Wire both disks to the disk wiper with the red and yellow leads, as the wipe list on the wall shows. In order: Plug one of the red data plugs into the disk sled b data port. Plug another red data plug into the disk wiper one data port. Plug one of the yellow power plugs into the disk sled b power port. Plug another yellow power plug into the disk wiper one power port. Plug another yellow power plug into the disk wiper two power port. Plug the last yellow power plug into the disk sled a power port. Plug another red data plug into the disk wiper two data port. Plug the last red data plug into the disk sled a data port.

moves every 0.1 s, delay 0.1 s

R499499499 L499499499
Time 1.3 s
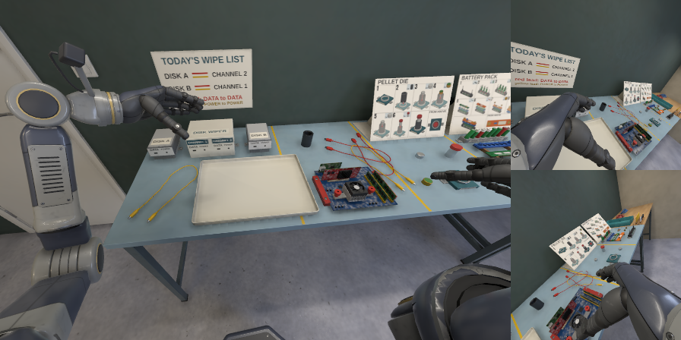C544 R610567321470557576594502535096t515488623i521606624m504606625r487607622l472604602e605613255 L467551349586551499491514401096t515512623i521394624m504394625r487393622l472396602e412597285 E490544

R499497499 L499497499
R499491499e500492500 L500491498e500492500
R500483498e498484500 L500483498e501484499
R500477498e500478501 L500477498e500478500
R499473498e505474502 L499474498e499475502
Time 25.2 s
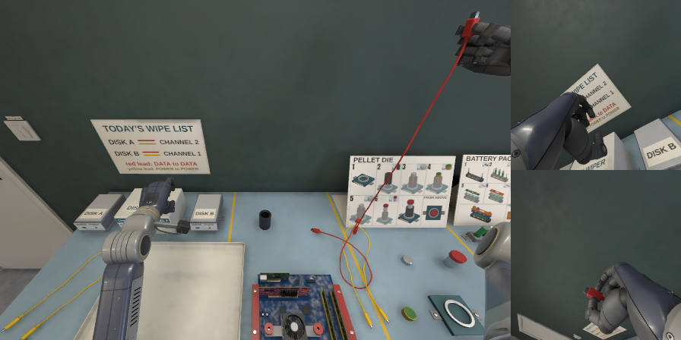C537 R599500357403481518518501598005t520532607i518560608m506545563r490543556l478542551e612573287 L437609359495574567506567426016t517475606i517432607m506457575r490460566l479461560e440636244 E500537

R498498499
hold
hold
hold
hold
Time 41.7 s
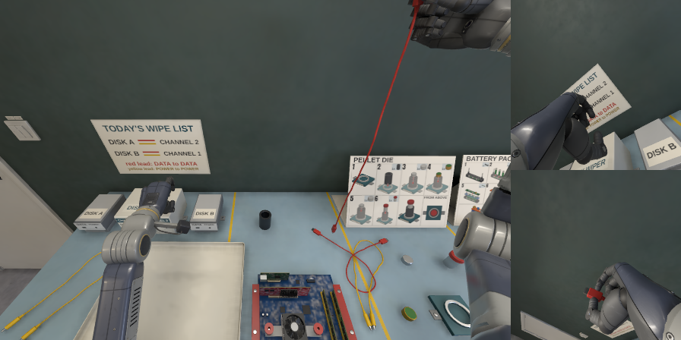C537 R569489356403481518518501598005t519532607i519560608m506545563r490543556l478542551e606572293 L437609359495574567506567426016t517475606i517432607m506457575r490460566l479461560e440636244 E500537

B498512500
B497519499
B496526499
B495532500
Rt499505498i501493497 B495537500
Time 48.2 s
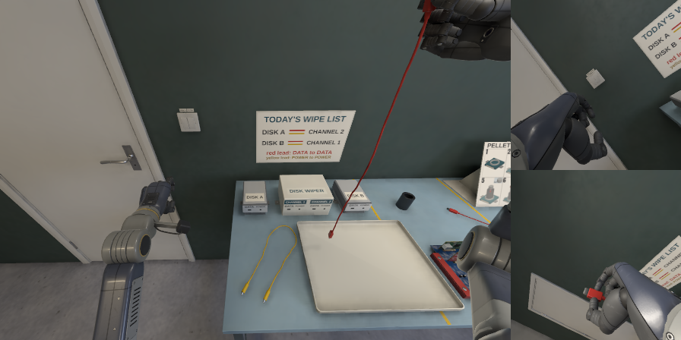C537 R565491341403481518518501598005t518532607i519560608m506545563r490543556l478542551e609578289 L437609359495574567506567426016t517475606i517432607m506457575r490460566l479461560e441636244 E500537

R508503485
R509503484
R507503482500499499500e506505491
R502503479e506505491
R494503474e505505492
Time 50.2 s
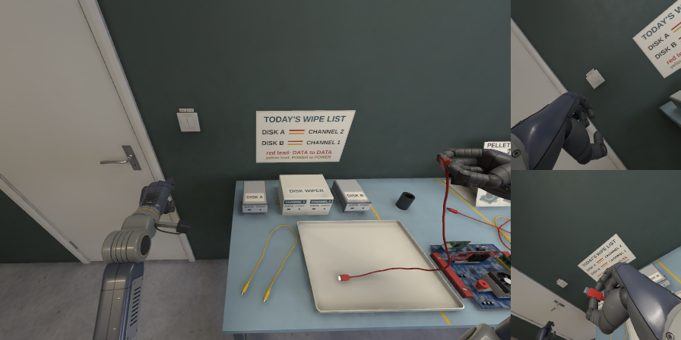C537 R593554324406519529530503595005t519532607i518560608m506545563r490543556l478542551e605614261 L437609359495574567506567426016t517475606i517432607m506457575r490460566l479461560e440636244 E500537

R512541510494513488500
R511541510494513488500 L502500500500501500500
R511541510494513488500 L518500508500505500500
R511541510494513488500 L535500516501510500500
R511540512494513488500 L542500520501512500500
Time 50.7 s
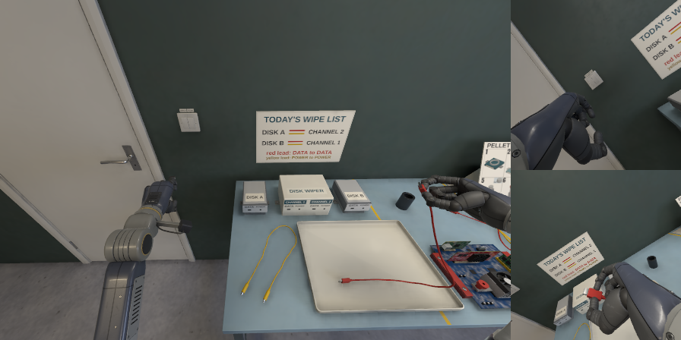C537 R601579331422543547553505585005t518533606i521560608m506545563r490543556l478542551e597623254 L440609361497575567504567426016t517475606i517432607m506457575r490460566l479461560e439636246 E500537

R509540512493513489500t501511495i499488493 L543500520501512500500
R507539512492514491500t502512494i500487492 L543500520501512500500
R505538513492514492500 L543500520501512499500
R503537514492514492500e483509494 L543501519501512499500
R502535514491515493500 L543502519501512500500
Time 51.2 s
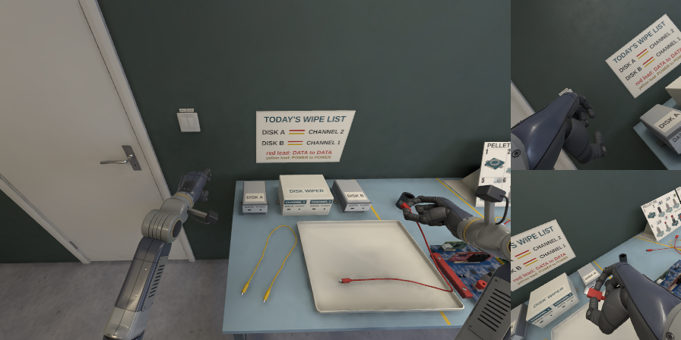C537 R607602338445562556573503568005t519532607i521559608m506545563r490543556l478542551e585630250 L465609373512574566487568427016t517475606i517432607m506457575r490460566l479461560e433632258 E500537

R502534514491515494500 L543503520501512500500
R501534515490515495500 L542505520501512499500e494485529
R500534515490515495500 L542507520501512499500e495483529
R500534515491515495500 L542508520501511499500e498482530
R501534515491515495500 L542509519501511499500
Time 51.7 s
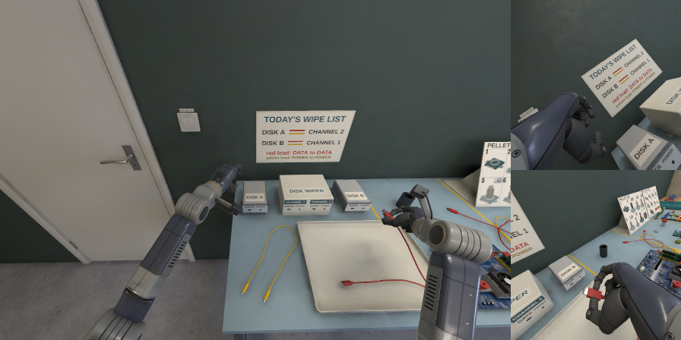C537 R609623347469577555590505544004t519532607i523559608m506545563r490543556l478542551e579632250 L490612384527573563471568433016t517475606i517432607m506457575r490460566l479461560e430625274 E500537

R501534516490515495500t501511494 L542510519501512500500
R501535518490515495500t501510495i498489493 L542512519501512500500
R501536518491515495500t501511494i498488492 L541513518501512499500
R501530516494512496500t502510495i499489493 L532510515501509499500
R500524514497508498500t502511494i501488493 L522507511501506499500
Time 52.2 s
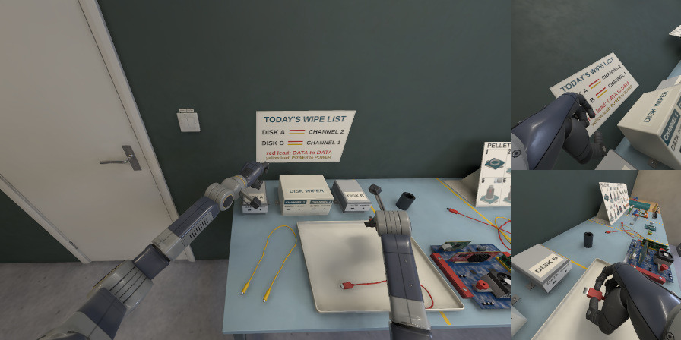C537 R610645357492589545599501515005t519532607i518560608m506545563r490543556l478542551e578631259 L516619396542572555456569443016t517475606i517432607m506457575r490460566l479461560e431605297 E500537

R499520512498506499500t501510494i502490494 L520507508501506499500
R499519512498505499500t500506497i501493497 L519507509501505500500e515440533
R499519513499505500500t499505497i501494497 L522508514500506500500e537451526
R499520514500505500500 L531511514500509500500
R500514510 L526505511500507500500
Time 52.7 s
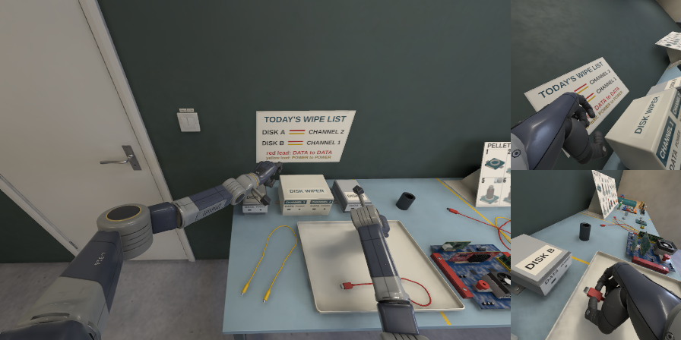C537 R610657365498591542600500503005t520532607i518560608m506545563r490543556l478542551e579628266 L529624403549571550450570449016t517475606i517432607m506457575r490460566l479461560e445578312 E500537

R500505503 L512500503500503500500
hold
hold
hold
hold
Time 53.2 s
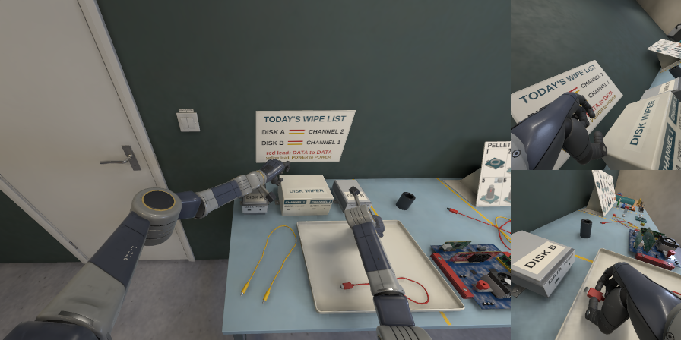C537 R610660367499591542600500502005t520532607i518560608m506545563r490543556l478542551e579628267 L534625405551571548448571452016t517475606i517432607m506457575r490460566l479461560e450577312 E500537

R500500500
R500500500 L499501497
R499499500
hold
L498499498
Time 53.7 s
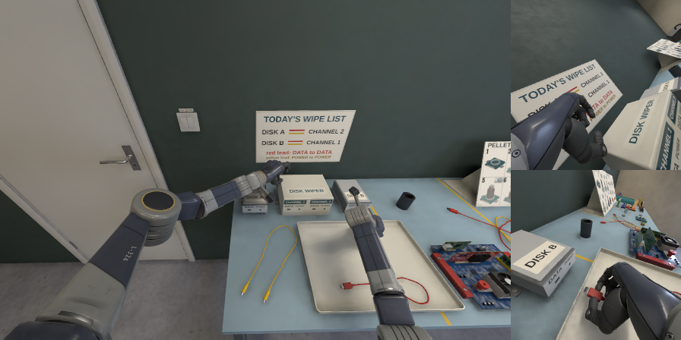C537 R610660367499591542600500502005t520532607i518560608m506545563r490543556l478542551e578627267 L534625405551571548448570452016t517475606i517432607m506457575r490460566l479461560e450577312 E500537

hold
hold
hold
R499498507499499500500t499506497i502492496e507493510
R499498516497497500500t499508496i502491495
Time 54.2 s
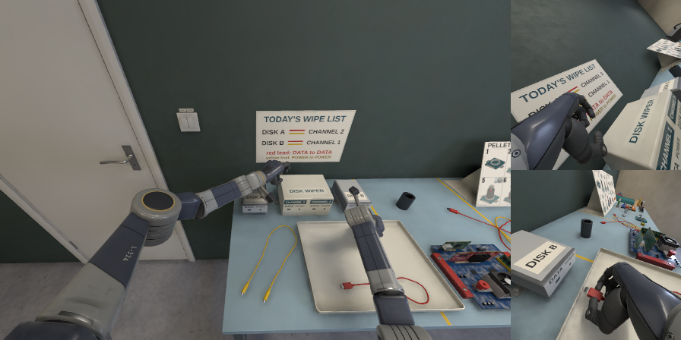C537 R610660368499591542600500502005t520532607i518560608m506545563r490543556l478542551e579627267 L534625405551571548448570452016t517475606i517432607m506457575r490460566l479461560e450577312 E500537

R500497519497496500500i502490495
R498498519497496500500
R498498518
R499497517499499500500
R499498510500499500500
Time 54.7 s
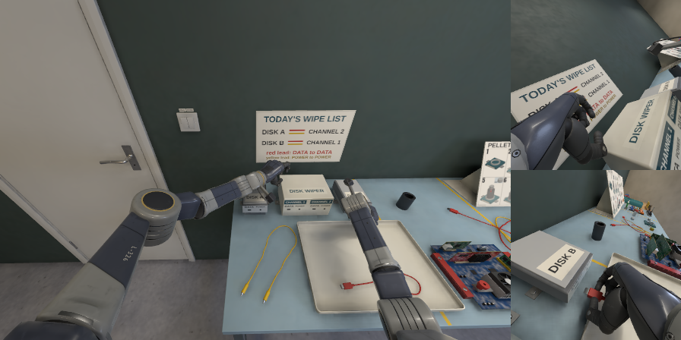C537 R610660379496593537600501508005t519532607i519560608m506545563r490543556l478542551e582619279 L534625405551571548448570452016t517475606i517432607m506457575r490460566l479461560e450577312 E500537

hold
hold
hold
hold
hold
R498498498
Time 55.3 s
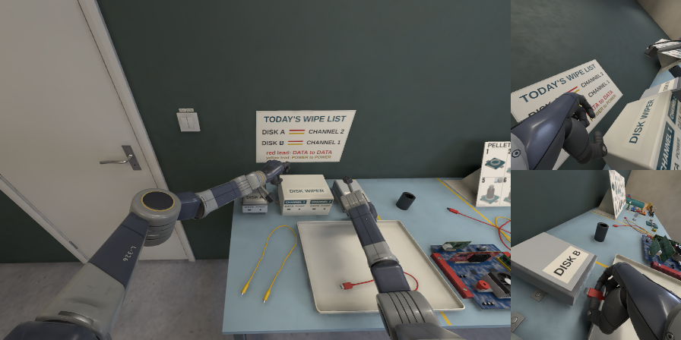C537 R610659380496593537600501508005t519532607i519560608m506545563r490543556l478542551e582619279 L534625405551571548448570452016t517475606i517432607m506457575r490460566l479461560e450577312 E500537

hold
hold
hold
hold
R499499500500502500500
R499499502501504500500
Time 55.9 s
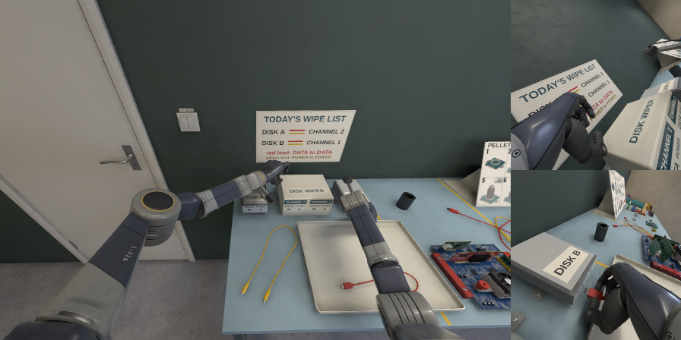C537 R610659380496593537600501508005t519532607i519560608m506545563r490543556l478542551e582619279 L534625405551571548448570452016t517475606i517432607m506457575r490460566l479461560e450577312 E500537

R499499502501504500500
R500499502501504500500
R500499502
R499499501
R499499501
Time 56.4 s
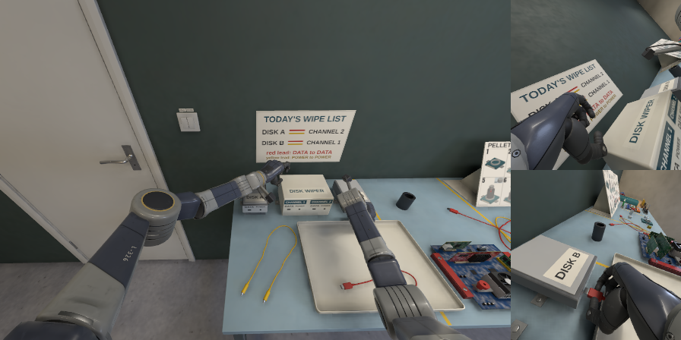C537 R610660382499592539600501502005t519532607i519560608m506545563r490543556l478542551e581617282 L534625405551571548448570452016t517475606i517432607m506457575r490460566l479461560e450577312 E500537

R499499501
hold
hold
R499498500t500510495i502488493
Rt500512494i502486492
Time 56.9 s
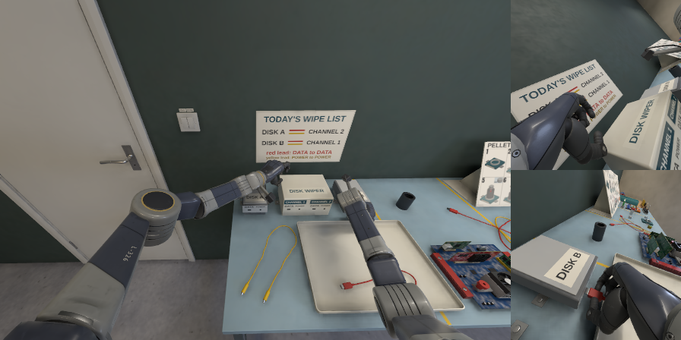C537 R610660382499592539600501502005t518532606i518560608m506545563r490543556l478542551e581617283 L534625405551571548448570452016t517475606i517432607m506457575r490460566l479461560e450577312 E500537

Rt501516491i504483488
R499499502499501499500t502521488i505479485
R499498503498502498500t503524485i506477482
R498497504497502498500i506476482
R498498504497501499500
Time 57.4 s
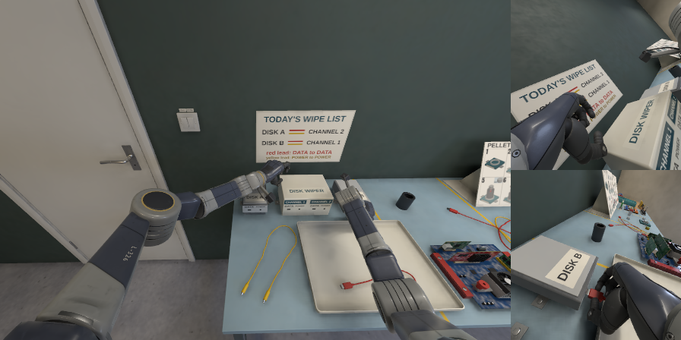C537 R610659383501593536600499500005t517532607i518560608m506545563r490543556l478542551e580616285 L534625405551571548448570452016t517475606i517432607m506457575r490460566l479461560e450577312 E500537

hold
hold
R498498502
hold
R498498503
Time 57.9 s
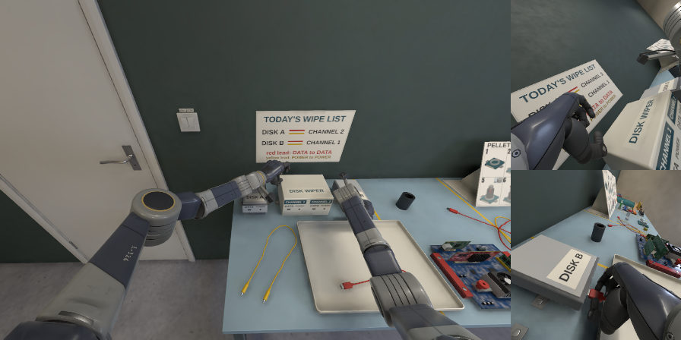C537 R610659384502594534600499499005t517533607i518560608m506545563r490543556l478542551e580614287 L534625405551571548448570452016t517475606i517432607m506457575r490460566l479461560e450577312 E500537

R498499505500501500500
R498498505500502500500
hold
R497498504
hold
hold
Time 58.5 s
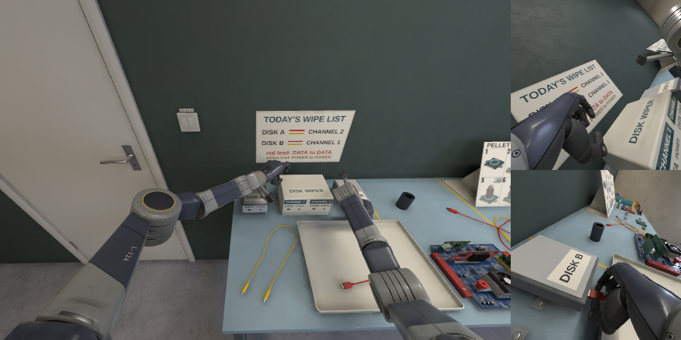C537 R610659384502594534600499497005t516533607i518560608m506545563r490543556l478542551e579613289 L534625405551571548448570452016t517475606i517432607m506457575r490460566l479461560e450578313 E500537

R497498506500501500500
R497498507499502500500
hold
hold
hold
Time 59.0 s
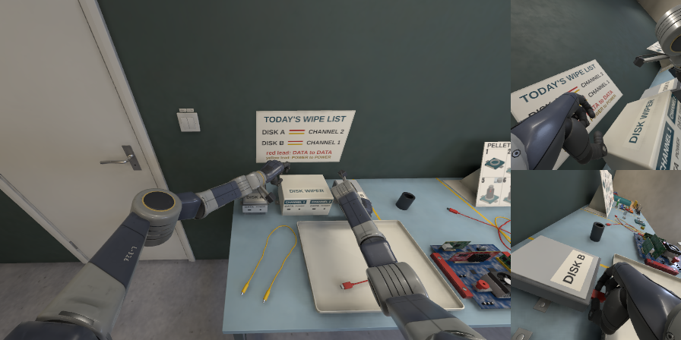C537 R610659385503594533600499495005t515533607i518560608m506545563r490543556l478542551e579611291 L534625405551571548448570452016t517475606i517432607m506457575r490460566l479461560e450577312 E500537

R498498500t505519489i504481487 L484495498
R498498499t502507497i502493497 L469492498
R498498498500500499500t500499500i500501500 L462492498
R498498498t499497500i499502500 L463493497
R499498497t500496501i499503500 L464492497
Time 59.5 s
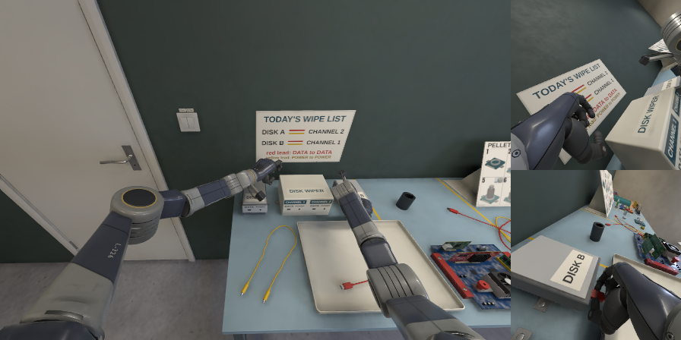C537 R610659385503594533600498495005t516533607i519560609m506545563r490543556l478542551e579611290 L524623404551571548448570452016t517475606i517432607m506457575r490460566l479461560e440575312 E500537

R499496495t499495500i499504499 L465491497e478487497
R499489494t501495501i499508499m500499505r500499504l500499501 L465493497e481488497
R500480492t501496499i499506499m500498507r500499503l501498505 L465495497e483488496
R500467486t502498499i500503499m500498508r500498507l500499504 L465498498
R499459480500497500500m500500506r500499504l500499503 L465498498
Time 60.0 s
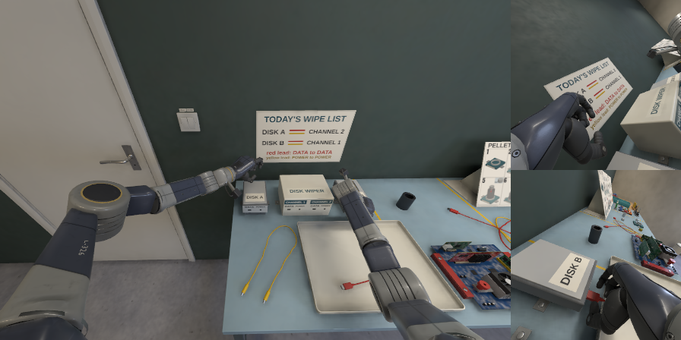C537 R610654383503594533600498495015t516526607i517569608m506543567r490542558l478540553e580613288 L504620404551571548448570452016t517475606i517432607m506457575r490460566l479461560e426569309 E500537

R496466477500491501500t501500500i500499500m500501504l500500502 L465500497
R494479474500485501500m500501503r500500502e510515474 L465502497
R493489475501482501500r500500502l501500502 L465504498
R493494477501481501500r500500502 L465505499500500499500
R492496479501481501500r500500502l500500502 L465507499
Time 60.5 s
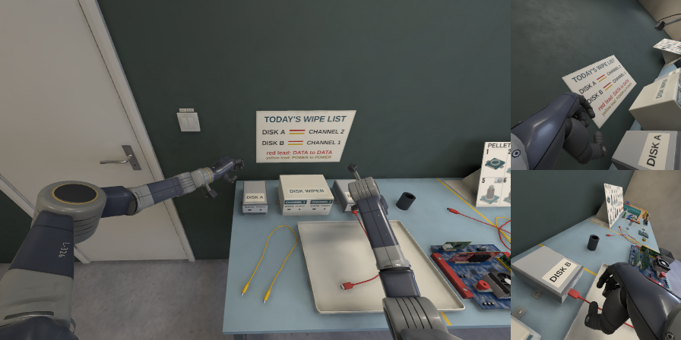C537 R607639370494594534598499518016t517525606i517569608m506543574r490541564l478540557e584622272 L483621404552571548448571452016t517475606i517432607m506457575r490460566l479461560e416567305 E500537

R492498480501482501500r500500502l500500502 L466507498
R493499480500482501500 L466507498e492510494
R493499480500482501500 L468506498e492514494
R493499480501482501500 L480503498e496509496
R493499480501482501500 Le501504501
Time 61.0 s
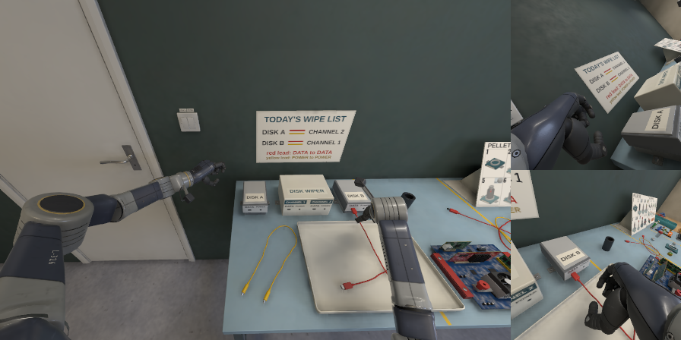C537 R603639360483594531588501548016t517525606i517568608m506544574r490541566l478540559e583628261 L466625403552570548449571452016t517475606i517432607m506457575r490460566l479461560e411571302 E500537

R493499480501481501500
R493499480501481501500
R493499480501482501500
R493499480500482501500
R492500480500482501500
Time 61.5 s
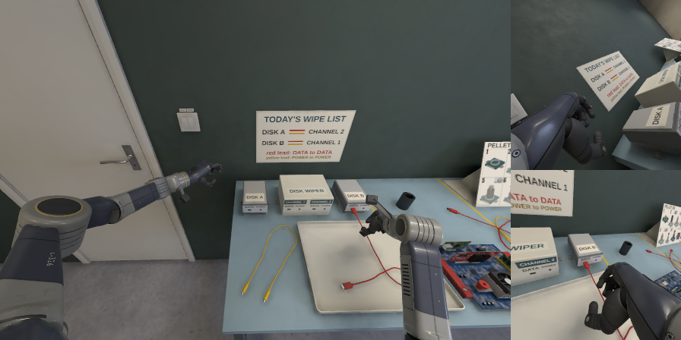C537 R597638348470592524563500578016t517525606i517568608m506544574r490541566l478540559e579632250 L465625403552571548449571452016t517475606i517432607m506457575r490460566l479461560e411572302 E500537

R492500480501482501500
R492501480501481501500
R493502479500481501500e502500492
R492504479500482501500e501500492
R492507479500482501500e498501493 L500500498
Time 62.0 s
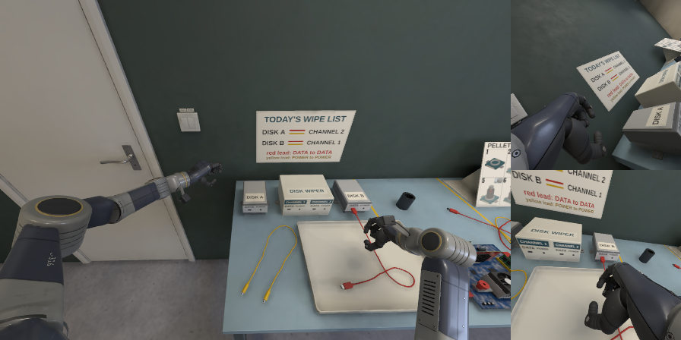C537 R593639338463592514535500594016t517525606i517568608m506544574r490541566l478540559e578633245 L465625403552571548449571452016t517475606i517432607m506457575r490460566l479461560e411572302 E500537

R491510478500481501500e496502494
R491513477501481501500e494503493
R490519475500482501500 L500499499
R489524474500482501500
R489525475500483501500
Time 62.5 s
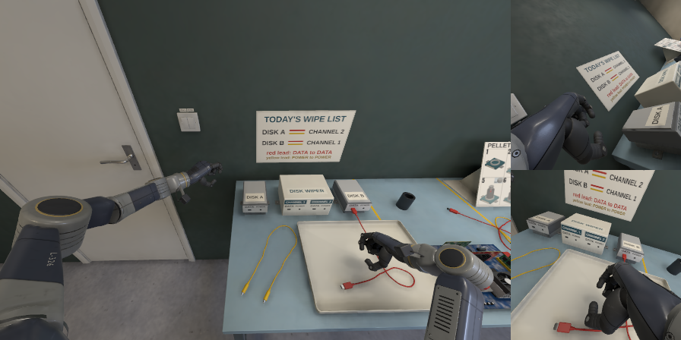C537 R588646325459591501501500600016t517525606i517568608m506544574r490541566l478540559e574635241 L465625403552571548449571452016t517475606i517432607m506457575r490460566l479461560e411572302 E500537

R491522478500485501500
R494513486499491500500
hold
R500500499500500500500
hold
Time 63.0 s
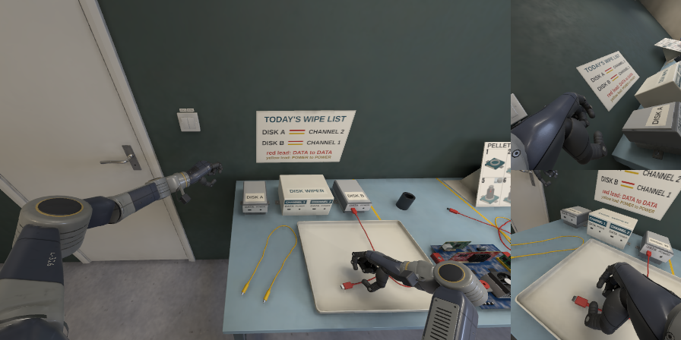C537 R584655316459591491480500598016t517525606i517568608m506544574r490541566l478540559e569636239 L465625403552571548449571452016t517475606i517432607m506457575r490460566l479461560e411572302 E500537

hold
hold
R501500499 L500498499
R502500499
hold
hold
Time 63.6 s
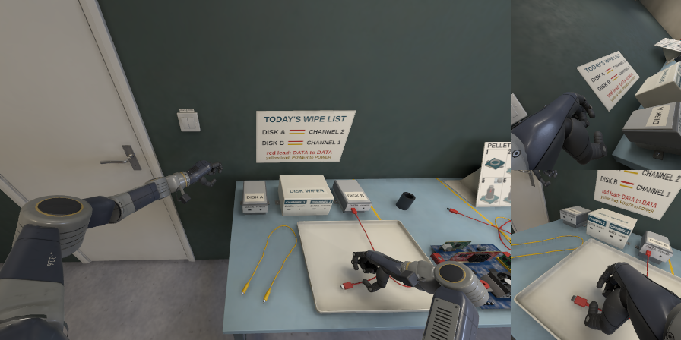C537 R585655316458591492480500598016t517525606i517568608m506544574r490541566l478540559e570636239 L465625404552571548449571452016t517475606i517432607m506457575r490460566l479461560e411572302 E500537

hold
R495509497
R491519496
R490522495
R491520495
R493516496
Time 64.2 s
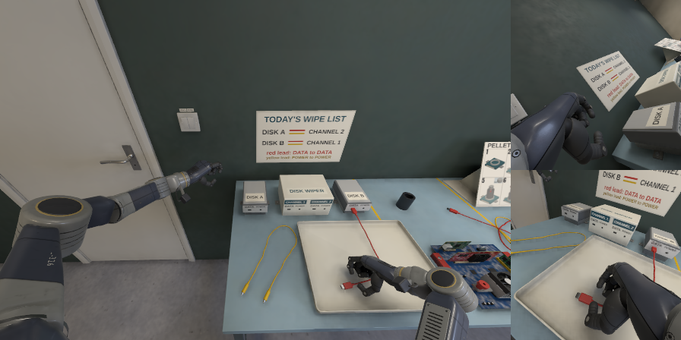C537 R582662315458591492480500598016t517525606i517568608m506544574r490541566l478540559e564636237 L465625404552571548449571452016t517475606i517432607m506457575r490460566l479461560e411572302 E500537

R494513497
R495510498
R496507499
R498504499
hold
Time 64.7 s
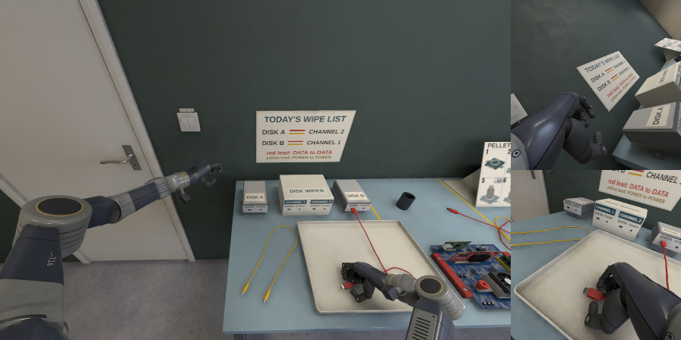C537 R579668314458591492480500598016t517525606i517568608m506544574r490541566l478540559e559637236 L465625404552571548449571452016t517475606i517432607m506457575r490460566l479461560e411572302 E500537

hold
Rt500504500i500496500 L501499499
Ri501495500
hold
Rt500504500i500495500
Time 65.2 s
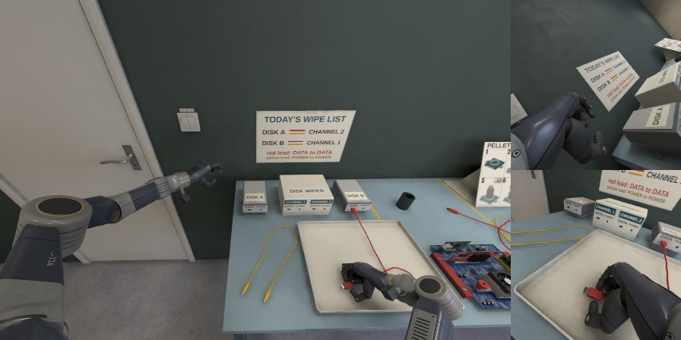C537 R579669314459591492480500598013t517527606i518565608m506544574r490541566l478540559e559637237 L465625404552571548449571452016t517475606i517432607m506457575r490460566l479461560e411572302 E500537

R499502500i500495500
Ri500495500
Rt500503500i501495500
Rt500504500i501495500
Rt500504500i501495500
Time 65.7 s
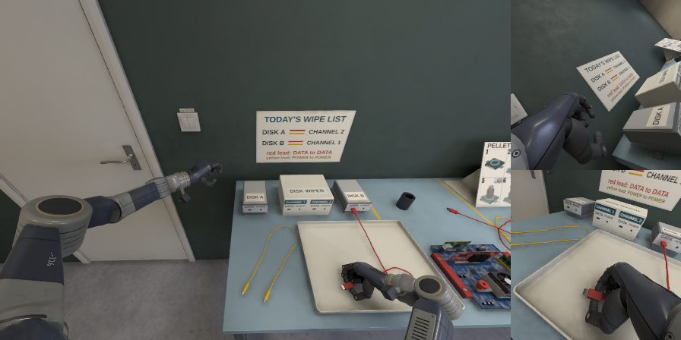C537 R579669315459591492480500598007t518529606i518560608m506544574r490541566l478540559e559637236 L465625404552571548449571452016t517475606i517432607m506457575r490460566l479461560e411572302 E500537

Rt500502499i500498499
Rt500506497i501494496m500500497r500500498l501500498
Rt501510495i502490494r500500497
Rt501510495m500500497l501500497
Rt500511495i502488494m500500497r500500497
R499501499m500500497r500500497l501500498
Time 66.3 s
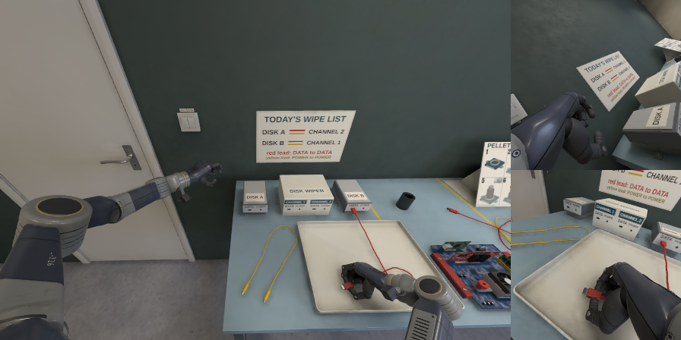C537 R579669314459591492480500598005t519532606i519559608m506544571r490541564l479540557e559637237 L465625404552571548449571452016t517475606i517432607m506457575r490460566l479461560e411572302 E500537

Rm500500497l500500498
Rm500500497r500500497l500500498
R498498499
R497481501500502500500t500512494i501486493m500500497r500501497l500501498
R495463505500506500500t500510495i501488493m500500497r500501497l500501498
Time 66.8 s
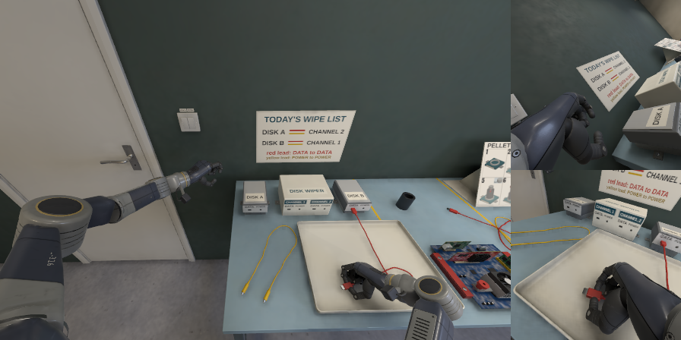C537 R578668314458591492480500598004t519532606i520560608m507544567r490540560l479540554e559637236 L465625404552571548449571452016t517475606i517432607m506457575r490460566l479461560e411572302 E500537

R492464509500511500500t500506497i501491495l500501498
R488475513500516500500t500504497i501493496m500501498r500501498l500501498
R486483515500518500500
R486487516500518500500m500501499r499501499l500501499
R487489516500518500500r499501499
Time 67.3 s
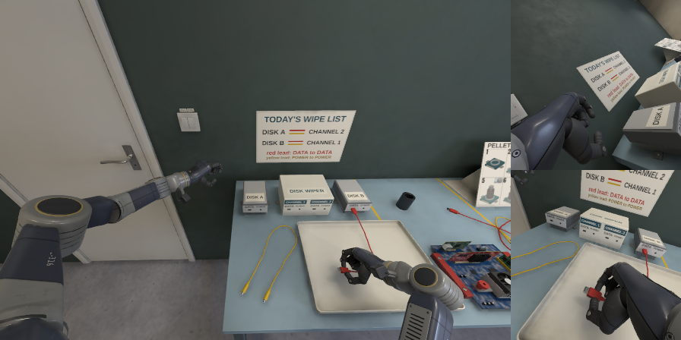C537 R573653321458591501503500600005t518532607i518560608m507545563r490542556l478541551e556637236 L465625404552571548449571452016t517475606i517432607m506457575r490460566l479461560e411572302 E500537

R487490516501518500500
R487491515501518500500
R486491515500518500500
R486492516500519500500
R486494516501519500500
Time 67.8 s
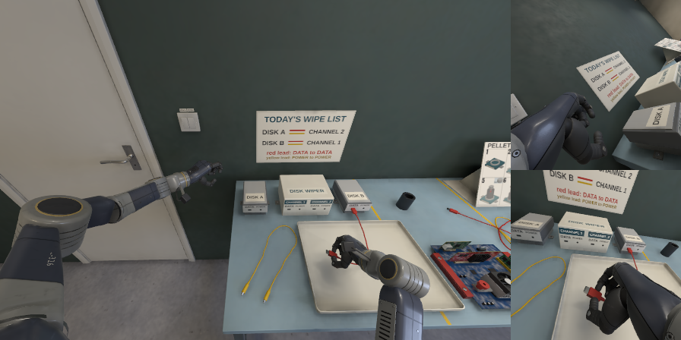C537 R566648331461591515537500593005t518532606i518560608m507545563r490543556l478542551e552637233 L465625404552571548449571452016t517475606i517432607m506457575r490460566l479461560e411572302 E500537

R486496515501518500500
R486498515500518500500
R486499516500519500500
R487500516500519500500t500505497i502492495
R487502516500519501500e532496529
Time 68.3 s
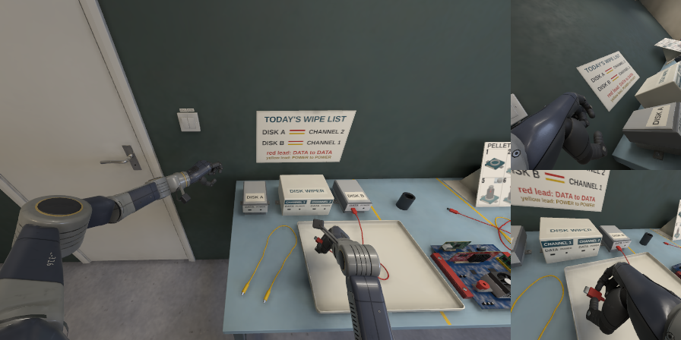C537 R558646340469591528567500574005t518532606i518560608m507545563r490543556l478542551e559637236 L465625404552571548449571452016t517475606i517432607m506457575r490460566l479461560e411572302 E500537

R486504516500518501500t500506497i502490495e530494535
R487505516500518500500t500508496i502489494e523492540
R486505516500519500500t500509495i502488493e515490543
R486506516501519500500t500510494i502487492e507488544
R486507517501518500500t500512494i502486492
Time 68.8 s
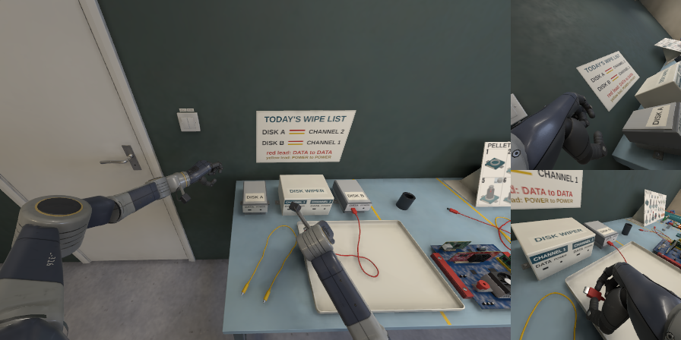C537 R550649351482591537590500544005t518532606i519560608m507545563r490543556l478542551e573632259 L465625403552571548449571452016t517475606i517432607m506457575r490460566l479461560e411572302 E500537

R486507517500518501500
R486508518500519501500t500510495i502487493r500501500
R486510520500519500500t501511494i502486492
R486512521500517500500t501512494i503486491
R490516521500511501500
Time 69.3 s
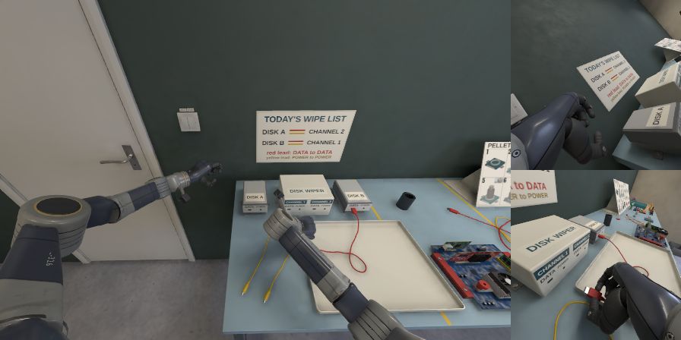C537 R543654361495591542599499513005t518532607i518560609m507545563r490543556l478542551e567625277 L465625403552571548449571452016t517475606i517432607m506457575r490460566l479461560e411571302 E500537

R496518520500505501500
R500511512
R501503502501500500500
Rt501510495i500488493
R501499498t500506497i499491495
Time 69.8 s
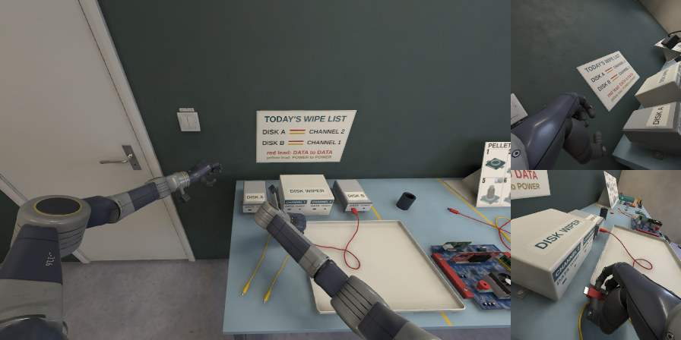C537 R541660369500591542600500502005t518532607i520559608m507545563r490543556l478542551e561621285 L465625403552571548449571452016t517475606i517432607m506457575r490460566l479461560e411571301 E500537

Rt501504498i500492496
hold
hold
hold
hold
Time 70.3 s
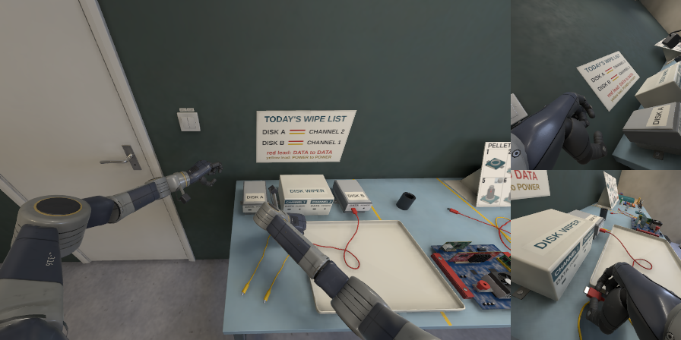C537 R541660369500591542600500502005t519532607i518560609m507545563r490543556l478542551e561621285 L465625403552571548449571452016t517475606i517432607m506457575r490460566l479461560e411571302 E500537

hold
R501499505494500500500t500506496
R501498510487500500500t500508496i502490494
R500496512485500500500t500509495i502489493
R501497512486500500500t500508496i502489494
R501497515489500500500
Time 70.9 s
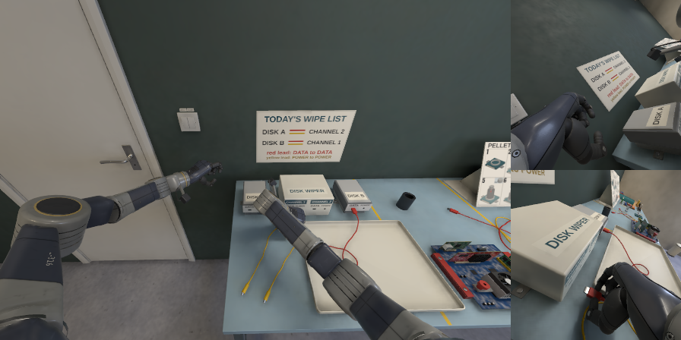C537 R541660373500597525600500502005t518532607i518560608m507545563r490543556l478542551e557614292 L465625403552571548449571452016t517475606i517432607m506457575r490460566l479461560e411571301 E500537

R500497516493500500500t500509495i502489493
R500498510496499500500
Rt500511494i502487492
Rt500508496i502489494
hold
